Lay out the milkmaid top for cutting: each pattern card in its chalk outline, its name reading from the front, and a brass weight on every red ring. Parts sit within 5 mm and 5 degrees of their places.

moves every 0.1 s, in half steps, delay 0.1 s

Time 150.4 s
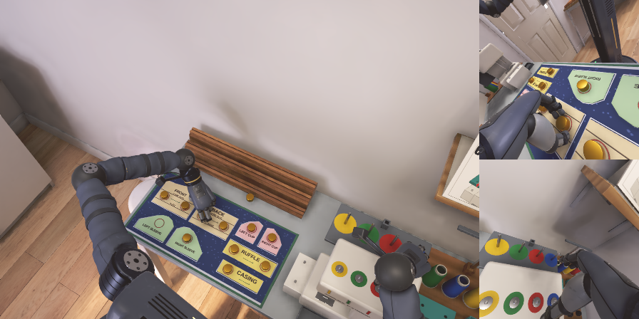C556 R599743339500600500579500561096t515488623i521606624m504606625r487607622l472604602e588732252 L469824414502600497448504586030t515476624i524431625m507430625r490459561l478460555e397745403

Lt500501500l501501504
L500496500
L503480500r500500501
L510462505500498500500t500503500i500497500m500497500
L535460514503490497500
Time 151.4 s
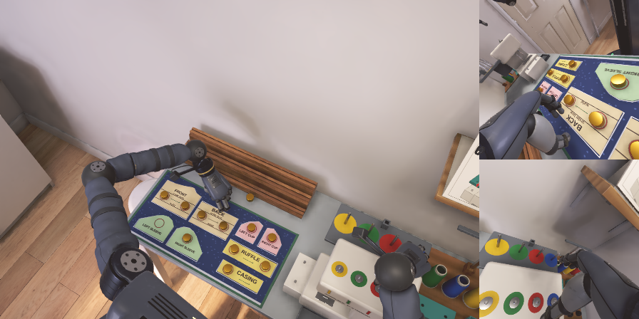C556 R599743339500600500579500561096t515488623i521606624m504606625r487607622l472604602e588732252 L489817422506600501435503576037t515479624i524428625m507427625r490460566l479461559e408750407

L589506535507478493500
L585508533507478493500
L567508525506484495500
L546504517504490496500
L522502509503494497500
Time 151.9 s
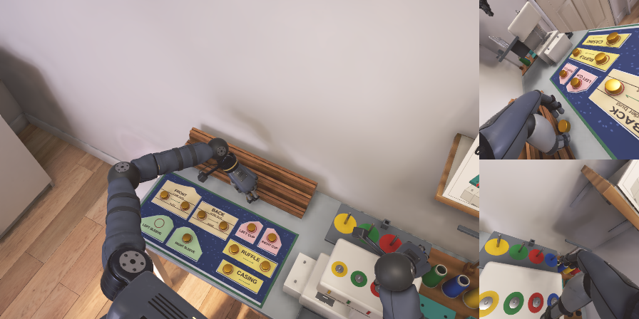C556 R599743339500600500579500561096t515488623i521606624m504606625r487607622l472604602e588732252 L510818430510599508423503564037t515479624i524428625m507427625r490460566l479461559e421756410

hold
hold
hold
L500514500
L500528500t500496500i500504500m500504500
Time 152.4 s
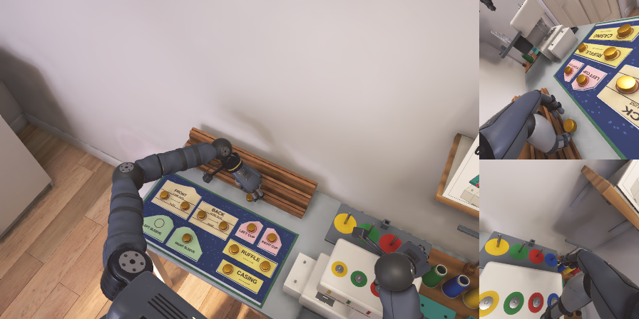C556 R599743339500600500579500561096t515488623i521606624m504606625r487607622l472604602e588732252 L512819431511599509422503562037t515479624i524428625m507427625r490460566l479461559e421756410

L500532500t500495500m500505500e504506499
L500526500i500504500m500505500e506504500
L500514500t500496500i500504500m500505500
Lt500497500i500504500m500505500
Lt500497500i500504500m500505500
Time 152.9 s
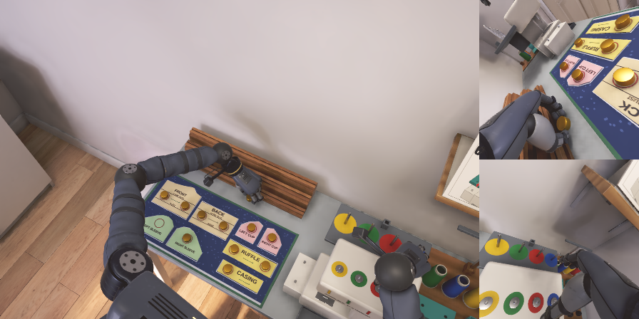C556 R599743339500600500579500561096t515488623i521606624m504606625r487607622l472604602e588732252 L512825431511599509422503562025t515473624i524433625m507434625r490460566l479461559e423758410

Lt500501500i500505500m499500500
Li500502500
Lt501494499m500503499
L500496500t501490498i499502499m500505498r500500497l500500498
L497478500500502497500t501492499i499501499m500504499
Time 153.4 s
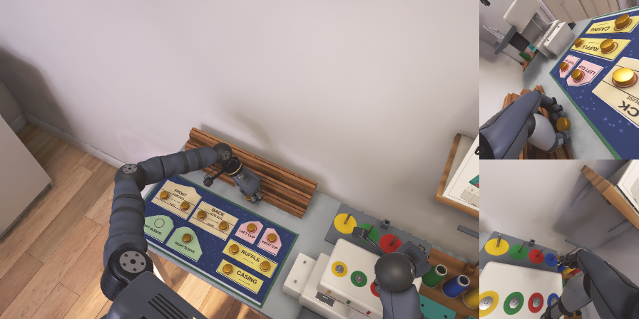C556 R599743339500600500579500561096t515488623i521606624m504606625r487607622l472604602e588732252 L512825431511599509422503562023t515473624i524436626m506436625r490460566l479461559e423758410

L492456497500504497500t501492499i499503499m500504499r500500497l501500497
L465452489500508500500t501491498i499504499m500505498r500500497
L431460479500514500500t501490498i499505499m500506498l501499498
L409474472500520500500t501489497i499506499r500500497l500500498
L401488469500522500500t501487496i499507498m500507497l500500498
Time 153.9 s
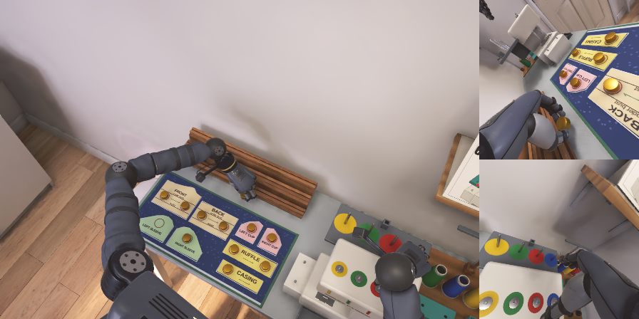C556 R599743339500600500579500561096t515488623i521606624m504606625r487607622l472604602e588732252 L502815428513599508427504569021t515472624i523435625m506436625r490460561l479460555e410751408

L398496469497522500500r500500497l500500498
L398498469497522500500l500499498
L398500469500522500500r499499498l500499498
L397500468500524500500t500487496
L397500468499524501500
